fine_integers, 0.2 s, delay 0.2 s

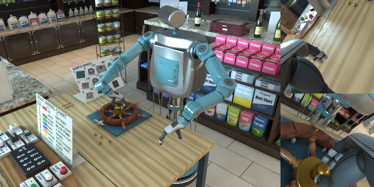R 453 -158 83, 0 0 -100, -86 51 0, 25, tips 16 27 124, 21 67 125, 4 67 125. L 539 381 120, 0 0 -100, -86 52 0, 96, tips 15 11 123, 21 -104 125, 4 -104 125. Base. Camera 1408 1042 991, -62 -63 -47, -71 71 -3
45344,-15830,8338,15556,-27231,2,2468,1567,2719,12397,2142,6715,12474,380,6660,12497,53929,38098,11975,-15434,27359,-23,9600,1461,1067,12347,2086,-10385,12475,421,-10446,12548,0,0,0

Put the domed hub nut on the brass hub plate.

45385,-15827,7307,15566,-27261,-28,935,1788,4323,12002,2028,5743,12206,474,6120,12307,53929,38100,11982,-15433,27358,-24,9600,1466,1080,12349,2077,-10448,12490,425,-10465,12546,2,2,0
